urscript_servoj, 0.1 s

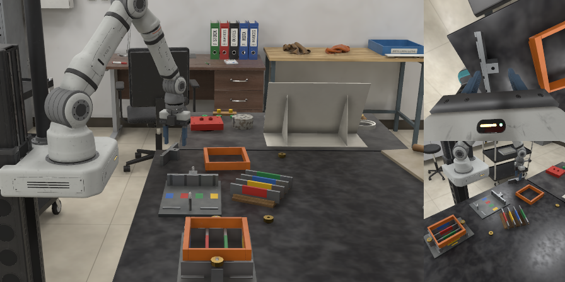R joints -53 37 115 0 29 -22, 349 383 73, 0 0 -100, 96 -26 0, 62. Torso joints 534. Base. Camera 543 -1612 719, -3 95 -31, 100 3 1
servoj([-0.9248, 0.6384, 2.0029, -0.0007, 0.4995, -0.3792])
rq_move(112)
set_torso([0.534])
set_base([0.000, 0.000, 0.0000])

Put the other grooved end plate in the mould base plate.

servoj([-0.9357, 0.6508, 2.0043, -0.0002, 0.4863, -0.3670])
